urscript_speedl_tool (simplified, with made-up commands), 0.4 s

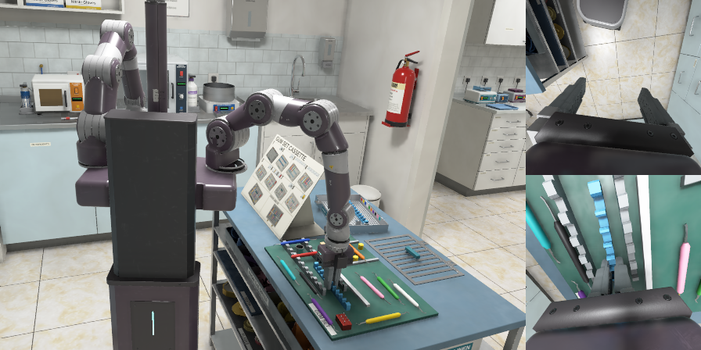R 251 751 1096, 0 100 0, 95 0 31, 11. L -439 576 1590, 0 100 0, -100 0 -7, 94. Base. Camera 776, 2 36 93, 100 -7 0

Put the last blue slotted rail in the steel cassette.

right: speedl(in_tool([0.009, 0.012, -0.105, -0.01, 0.00, 0.00]), a=5)
right: rq_move(254)
left: speedl(in_tool([0.000, 0.000, 0.000, 0.00, 0.00, 0.00]), a=5)
left: rq_move(0)
set_base([0.000, 0.000, 0.000])
